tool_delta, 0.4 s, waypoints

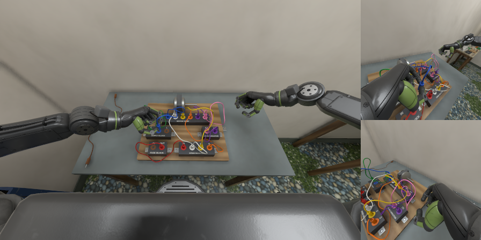R 263 434 336, -54 80 -25, -40 1 92, 12, tips 17 28 106, 17 66 108, 6 44 74, -10 41 66, -21 39 60. L -76 393 228, 73 63 -28, -37 2 -93, 2, tips 19 -34 107, 19 -57 108, 7 -45 62, -10 -43 55, -22 -42 50. Base. Head 0 56. Camera 586, 0 83 56, 100 0 0

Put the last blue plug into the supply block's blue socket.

R500500500500500500501t499499500i499500500m500500500r500500500l500500500 L470510527500500500498t500488492i502510495m500500501r500500500l500500500 B500500500 E500499
